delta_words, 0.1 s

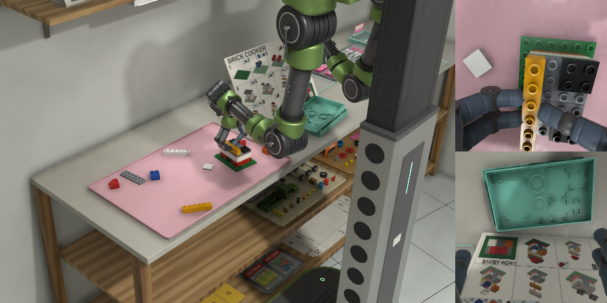R 352 1037 2296, 0 100 0, -61 0 -79, 126, tips 0 -75 146, 12 74 147, -12 74 147. L 25 1189 1931, -7 100 -6, 79 9 61, 10, tips 0 13 128, 12 -14 130, -12 -13 130. Base. Camera 2034, 1 53 85, 100 -1 0

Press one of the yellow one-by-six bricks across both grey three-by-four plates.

R right 0 tipaway 0i500500500m500500500 L left 1 down 5 close 10t500490494i500511494m500510495 B500500500
